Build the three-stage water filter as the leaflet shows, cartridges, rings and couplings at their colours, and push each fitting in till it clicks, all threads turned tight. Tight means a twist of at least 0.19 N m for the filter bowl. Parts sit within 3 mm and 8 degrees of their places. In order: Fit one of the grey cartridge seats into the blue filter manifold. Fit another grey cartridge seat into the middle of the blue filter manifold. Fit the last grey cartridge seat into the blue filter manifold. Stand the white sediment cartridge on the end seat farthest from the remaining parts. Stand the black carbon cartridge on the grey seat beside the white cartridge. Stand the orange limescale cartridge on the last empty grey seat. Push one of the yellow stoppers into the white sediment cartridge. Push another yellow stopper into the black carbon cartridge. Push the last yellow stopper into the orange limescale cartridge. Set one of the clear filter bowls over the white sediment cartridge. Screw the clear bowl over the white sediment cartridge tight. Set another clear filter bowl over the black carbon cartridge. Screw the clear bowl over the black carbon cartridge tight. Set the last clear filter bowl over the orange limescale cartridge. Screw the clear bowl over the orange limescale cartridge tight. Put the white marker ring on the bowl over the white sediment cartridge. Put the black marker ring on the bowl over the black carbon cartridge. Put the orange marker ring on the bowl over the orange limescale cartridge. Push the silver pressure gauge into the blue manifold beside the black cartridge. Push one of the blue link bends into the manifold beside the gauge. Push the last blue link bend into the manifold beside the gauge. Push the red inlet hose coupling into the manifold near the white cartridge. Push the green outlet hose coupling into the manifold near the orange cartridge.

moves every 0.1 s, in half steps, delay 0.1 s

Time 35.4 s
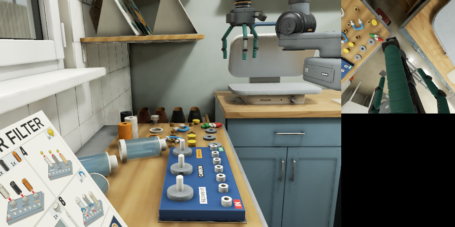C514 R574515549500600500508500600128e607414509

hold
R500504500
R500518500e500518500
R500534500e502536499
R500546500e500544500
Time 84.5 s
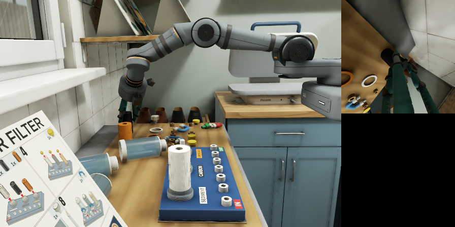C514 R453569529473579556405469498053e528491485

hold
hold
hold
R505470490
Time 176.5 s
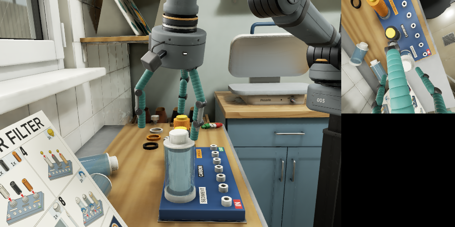C514 R499540395490596526594501534115e555474409

R483504511521424489500
R479504509523424489500
R469504510523424487500
R463504508525424485500
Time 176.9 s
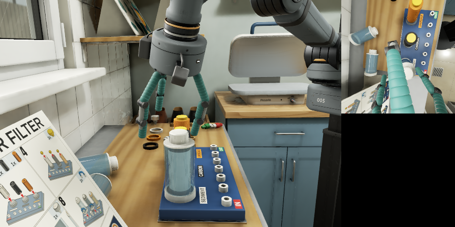C514 R494541398481592534560484578115e556474408

R460504508525424487500
R460506506525424487500
R458502504527426487500
R456502500527426487500
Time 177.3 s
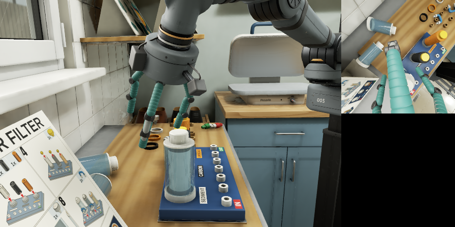C514 R486542399471588537513466593115e555476407

R454506495529426486500
R452506495531426488500
R450504491531428488500
R453504489531428488500
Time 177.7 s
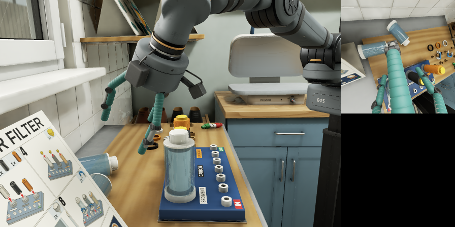C514 R476543398460584537460448575115e553480407

R459508488533428486500
R467512484537428486500
R473512480539430486500
R477514479539432484500
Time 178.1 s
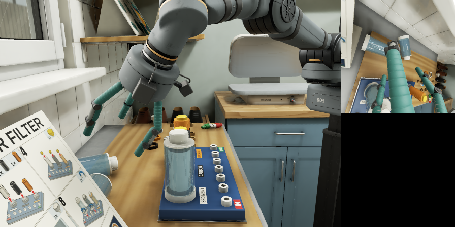C514 R468545395449579534422441520115e552484406

R479514481539432484500
R483514485539432484500
R488514493539432484500
R494512498539432484500
